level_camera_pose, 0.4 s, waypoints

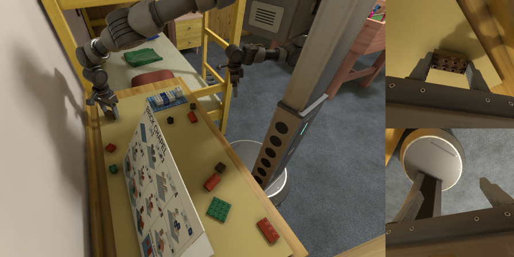R 234 644 931, 18 98 0, 14 -3 99, 110. L -402 627 709, 0 100 0, -89 0 46, 62. Base. Camera 665, -1 72 69, 100 1 0
R558661483518598500514497599110 L400657427500600500411500546062 B500500500

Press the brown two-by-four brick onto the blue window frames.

R559661483 L431644442501600500431500573053
